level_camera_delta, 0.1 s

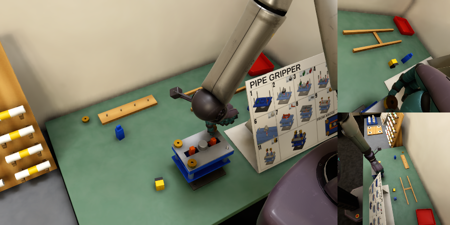R 134 682 575, -1 100 1, 52 0 85, 7, tips 10 30 123, 18 61 124, 6 43 70, -10 40 63, -21 39 56. Camera 807, 0 73 68, 100 0 0

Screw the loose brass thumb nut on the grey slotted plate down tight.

R500500499499576499493t511534485i502473487m500500498r500500498l501501498
